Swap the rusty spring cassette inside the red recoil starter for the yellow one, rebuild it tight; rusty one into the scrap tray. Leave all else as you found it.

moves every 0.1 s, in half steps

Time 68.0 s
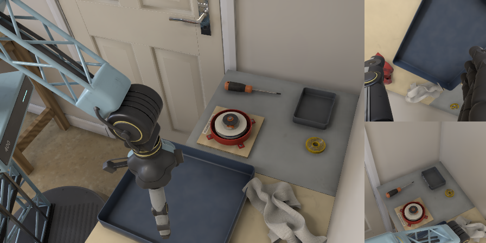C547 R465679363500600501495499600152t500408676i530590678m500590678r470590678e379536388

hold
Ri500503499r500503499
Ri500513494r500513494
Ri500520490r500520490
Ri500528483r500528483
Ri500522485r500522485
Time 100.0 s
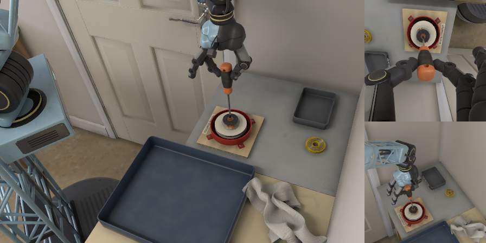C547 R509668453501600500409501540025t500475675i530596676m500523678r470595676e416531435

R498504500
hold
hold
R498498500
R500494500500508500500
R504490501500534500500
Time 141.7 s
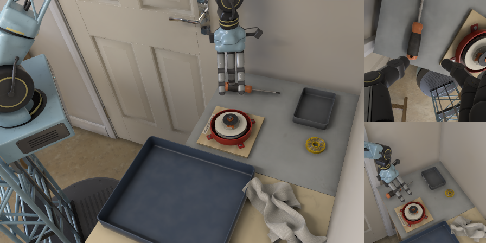C547 R515703492499599490492490401075t500450680i530622659m500549682r470624657e431556490

Rt500458496m500542496
hold
Rt500488496
Rt500494498m500503499
Rt500497499
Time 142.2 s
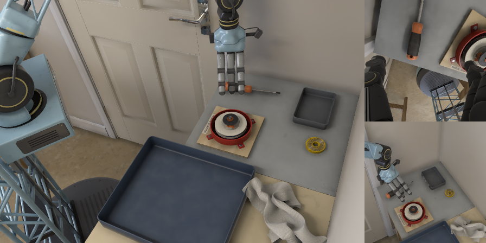C547 R515703492499599490492490401152t500409676i530622659m500590678r470624657e431556490

R499500496500494500500t500502500i500503498m500497500
R497500485500484500500t500506500m500493500
R496500477502478500500t500509500m500491500
R497500473502476500500t500510499m500490499
R497498475502474500500t500509499m500490499
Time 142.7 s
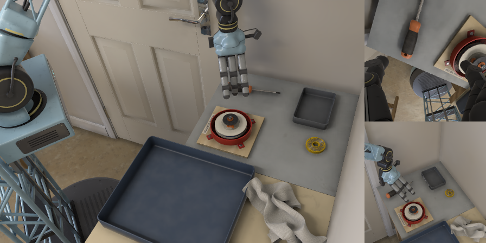C547 R515703488501600490506490401139t500417677i530624657m500580679r470624657e431554486

R497498475502474500500t500508499m500490499
R497500475502474500500t500507500m500490500
R497500475502474500500t500507500m500489500
R496498477502476500500t500507500m500489500
R495500475502476500500t500507500m500488500
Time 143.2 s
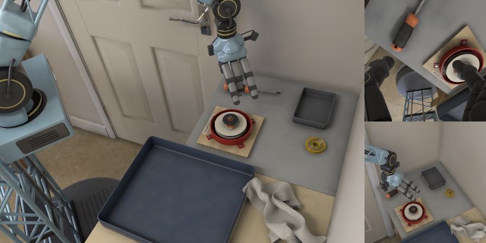C547 R514703481503600493530492405112t500428676i530625657m500563678r470624657e432551478

R497500473502476502500t500508499m500489500
R499500475502474502500t500508499m500489500
R497500475502474500500t500509500m500489498
R494500477502476500500t500509500m500488493
R497498475502476500500t500509500m500488488
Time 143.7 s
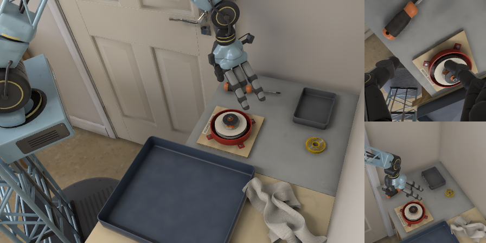C547 R513703474503600495551494414083t500439676i530625657m500546675r470624657e433548470

R499500475502474500500t500509500m500489485
R497500473500474502500t500509500m500490489
R497500475500476502500t500510496m500490494
R497500475502476502500t500511491m500490498
R497500475502476502500t500511486m500490499
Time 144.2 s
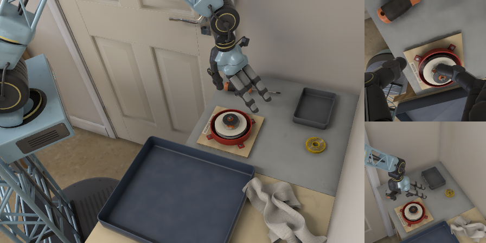C547 R512703468503600496570495429051t500454673i530625657m500528660r470624657e434547462

R497498475502474500500t500511485m500495500
R496500477502474500500t500510490m500495500
R497500475502476502500t500508495
R497500475502476502500t500507499
R497500475500476502500t500506500
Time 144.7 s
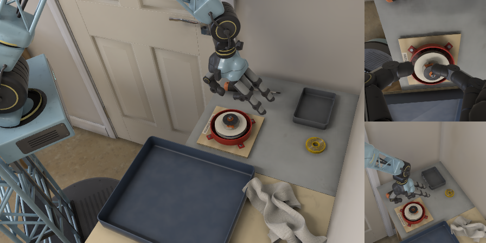C547 R512703461503600499585497447029t500469657i530625657m500521660r470624657e435545454

R497500475500476502500t500506501
R498502477502476502500t500506500
R498502477502476502500t500505500
R496502477500476500500t500500499m500499500
R496502477500478500500t500502499i500497503m500494498r500497502
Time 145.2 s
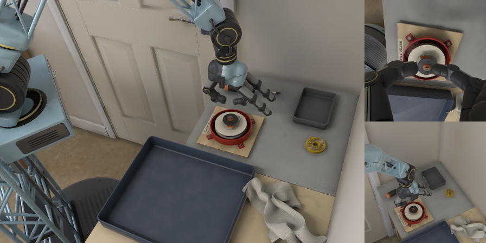C547 R511703455502600499595498468021t500476658i530625657m500520660r470624657e436545447

R498502479502480502500t500502500i500501500m500499500r500501499
R500502480502480502500t500502500i500499501m500497499r500500501
R499504484500482502500t500502501i500501499m500503501r500502498
R498506489500488500500
R498510491500492500500i500503497r500501499
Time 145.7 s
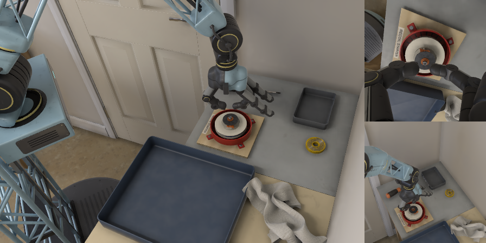C547 R510704451501600500599499484018t500478658i530622659m500519660r470621660e437546442

R498510489500492500500r500503497
R500510492500490502500r500503497
R499508494500492502500r500504496
R499508494500494500500r500503497
R501506496r500503497
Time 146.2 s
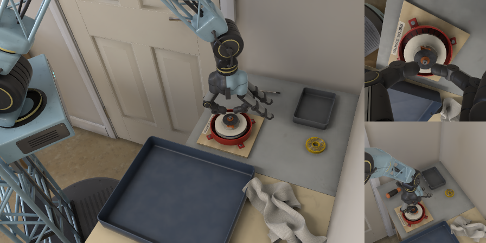C547 R510707448500600500600500492019t500478658i530622659m500520660r470620661e439547440

R500506498
R500506500
R500506500r500503497
R500506500r500503497
Rr500506494
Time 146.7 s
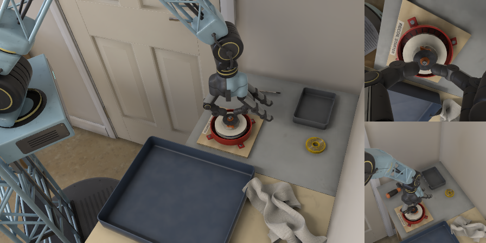C547 R510708448500600500600500492019t500478658i530622659m500520660r470618663e440548440

hold
R498500502
hold
R500500500
hold
hold
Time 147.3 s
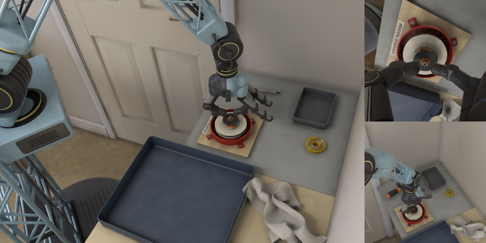C547 R510709448500600500600500492019t500478658i530622659m500520660r470619662e440548440

hold
R500504500
R500510498
R498516498
R498518498
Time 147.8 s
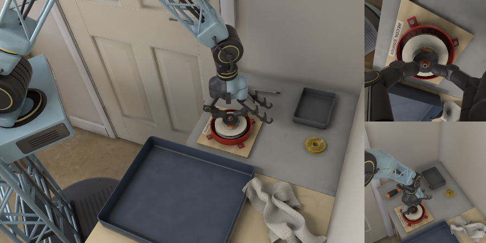C547 R510711448500600500600500492019t500478658i530622659m500520660r470619662e441549440

R500518498
R500516498
R500510500
R498506500
hold
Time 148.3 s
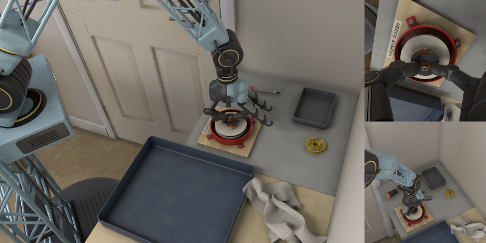C547 R510714448500600500600500492018t500478658i530622659m500520660r470619662e443551440

Rt500499500
hold
Rm500500501
R500504500t500501501i500502498m500499501
R500500500t500499501m500500501
R500494500t500502500i500501499m500497499r500504496
R498490500i500498502m500496498r500501499
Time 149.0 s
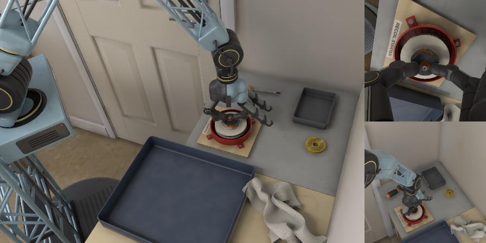C547 R510713448500600500600500492018t500478658i530621660m500519660r470619662e442550440

R498488500t500503499i500496503r500498501
R500492500i500495504r500498502
Rt500502501i500506494m500500502r500509492
Rt500501500i500509493m500500501r500510492
Rt500500501i500510491m500501502r500510491
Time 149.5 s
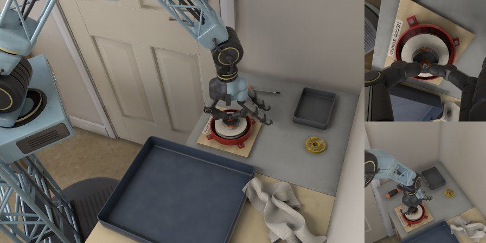C547 R510712447500600500600500492012t500481658i530618663m500516659r470619662e441549440

Rt500503500m500497500
Rt500505500i500503497m500496500
Rm500495500
Rt500504500m500495500
Rt500504500m500495500
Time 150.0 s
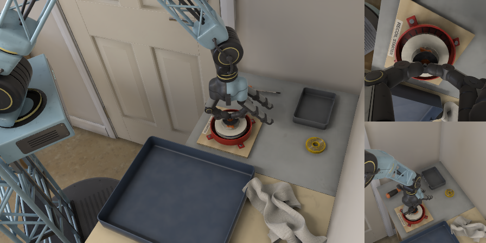C547 R510712448500600500600500492003t500485658i530625657m500512660r470620661e441549440

Rt500499500m500499500
Rt500501499i500496503m500497498r500503498
Rt500501498i500493506m500496497r500499501
Rt500502499i500493506m500495498r500497503
Ri500493506r500495504
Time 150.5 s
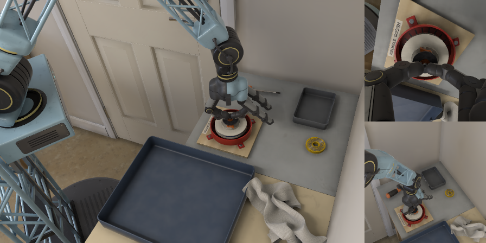C547 R510712447500600500600500492003t500485658i530619661m500512660r470620662e441549440

Ri500492506r500495504
Ri500492506r500496503
R498496502i500493505r500496503
R498492502
R500484500i500497502r500498502
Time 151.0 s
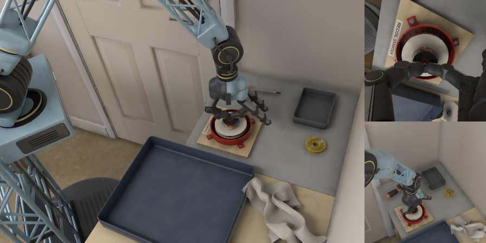C547 R510711448500600500600500492003t500486658i530609669m500512661r470613666e441549440

R500480500
R500480500r500500499
R500484500
R500490500i500499500
hold
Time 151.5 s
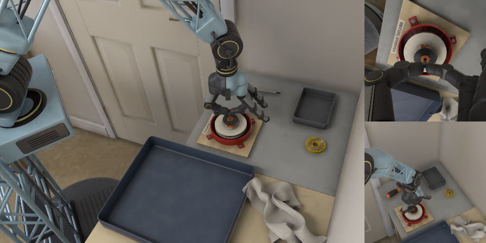C547 R510707448500600500600500492003t500485658i530607670m500511661r470608670e438547440

hold
R502494502i500499501
R502488509500502500500
R506486523500504500500
R510486543500508500500
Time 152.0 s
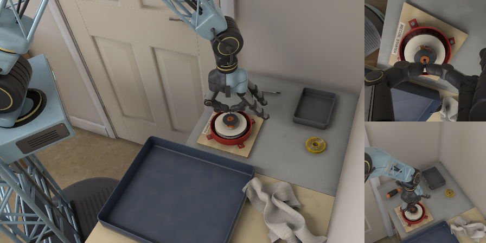C547 R510705450500600500600500490003t500485658i530606671m500511661r470608670e437546441

R518490566500512500500
R523494584500514500500
R525508592500514500500e517522550
R523522592500514500500e523530551
R520538579500514500500e530536548
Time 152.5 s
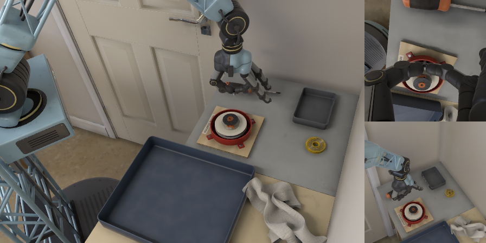C547 R516705471500600500598500478003t500485658i530606671m500511661r470608670e441550453

R517548562500510500500
R511558539500506498500
R506562522500504498500
R502556511
R502548502
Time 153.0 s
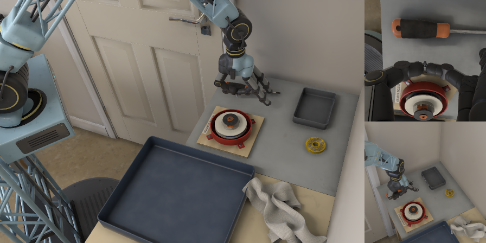C547 R519720481500600499596500472003t500485658i530606671m500511661r470608670e449561462

R498536498
R498526500
R500514500
R500508500
hold
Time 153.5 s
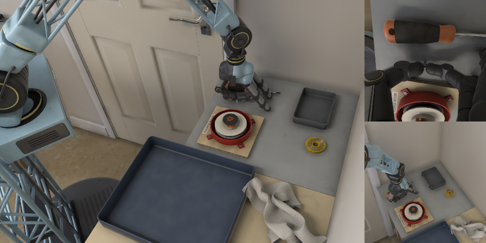C547 R519726481500600500596500472003t500485658i530606671m500511660r470608670e452564462

hold
R500500500
hold
R500498500
Rm500497499r500505497
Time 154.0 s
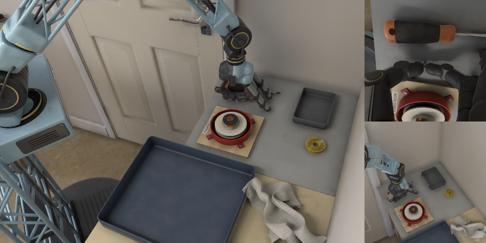C547 R519726481500600500596500472003t500485658i530606671m500511660r470608670e452564462

Rt500501499m500499499r500502499
Rt500499500m500501500r500499500
Rr500498501
Rt500498500m500502500r500499501
Rt500496500i500507495m500504500r500507496
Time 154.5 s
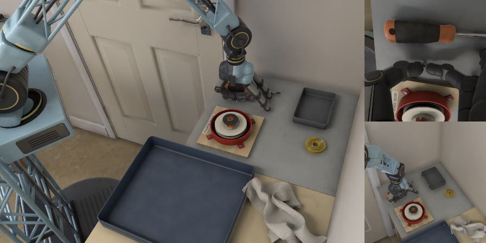C547 R519726481500600500596500472004t500484658i530606671m500512660r470608670e452564462

Rt500496500i500513491m500506500r500511492
Ri500514490
Ri500512491
Ri500507494r500505496
Ri500504496r500505496
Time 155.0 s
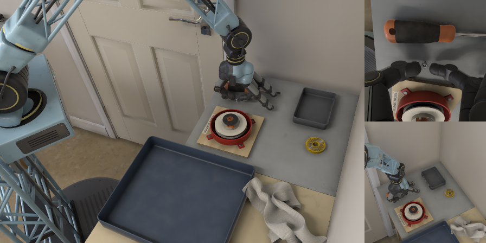C547 R519726481500600500596500472014t500480658i530623659m500518660r470617663e452564462

Rr500505496
Ri500503497r500505495
Ri500503497r500504496
Ri500503497r500504496
Rr500503497
Ri500506494
Ri500507494
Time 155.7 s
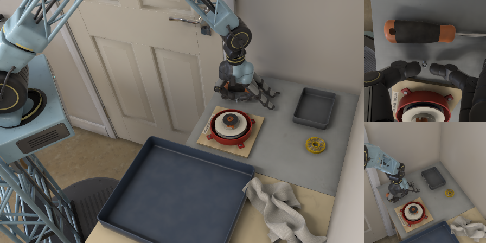C547 R519726481500600500596500472014t500480658i530618663m500518660r470620662e452564462

R500490500r500503497
R500478500i500503497r500503497
R500460498i500503497r500503497
R498448498i500503497r500507494
R500438500
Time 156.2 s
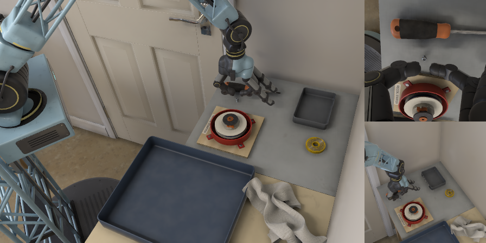C547 R519718481500600500596500472014t500480658i530621661m500518660r470618663e448559461

R500434500r500508493
R499436494i500505496r500503497
R496444487500498502500
R498466489i500502498
hold
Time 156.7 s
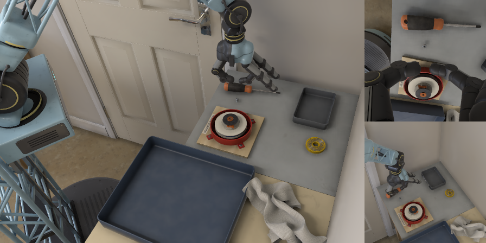C547 R518703479500600500596500473014t500480658i530625656m500518660r470625657e441551458

hold
hold
hold
Rt500497503m500503503
Rt500483513m500518513
Rt500459521m500544520
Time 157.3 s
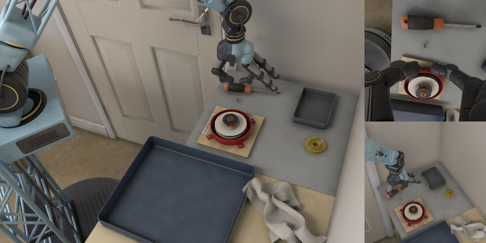C547 R518704479500600500596500473023t500476662i530625657m500523665r470625657e441551458

Rt500441516m500559515
Rt500443505m500553504
Rt500465499
Rt500482497m500514497
Rt500492498
